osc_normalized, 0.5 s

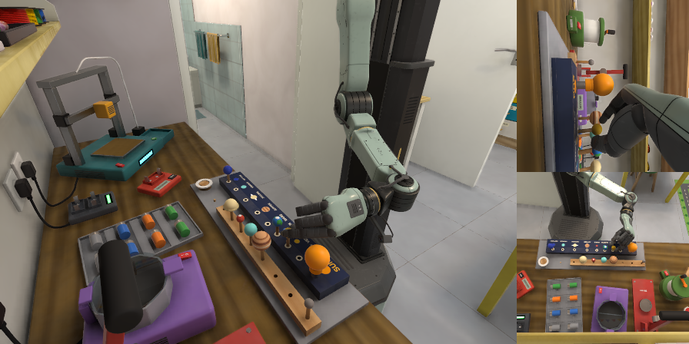R 470 385 87, 73 -54 -42, 69 57 45, 17, tips 20 29 149, 21 78 151, 8 53 83, -13 49 74. Camera 711 796 520, -32 -80 -51, -92 38 -2

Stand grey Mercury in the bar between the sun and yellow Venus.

[0.045, 0.253, 0.385, 0.201, 0.105, 0.050, 0.74, -0.001, 0.019, -0.004, 0.000, 0.000, 0.000, -0.006, -0.001, 0.018, 0.000, 0.000, 0.017]
